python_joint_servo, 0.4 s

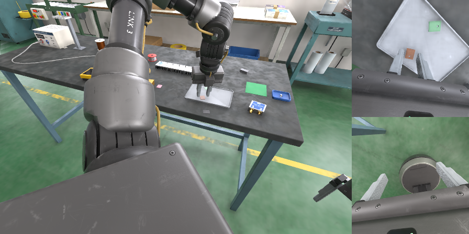R joints 119 -4 -109 98 -65 25 -167, 456 25 820, 0 0 -100, 0 -100 0, 110. L joints -23 130 4 113 -58 15 20, 420 557 828, 6 18 -98, 94 -33 -1, 29. Torso joints 517. Camera 84 77 1219, 30 68 -67, 92 -40 0
right.servo_j([2.071, -0.072, -1.896, 1.714, -1.140, 0.444, -2.912])
right.gripper.move(0.110)
left.servo_j([-0.400, 2.272, 0.071, 1.968, -1.009, 0.255, 0.349])
left.gripper.move(0.029)
torso.move(0.517)

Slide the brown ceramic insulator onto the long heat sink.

left.servo_j([-0.423, 2.261, 0.071, 1.970, -0.995, 0.231, 0.353])
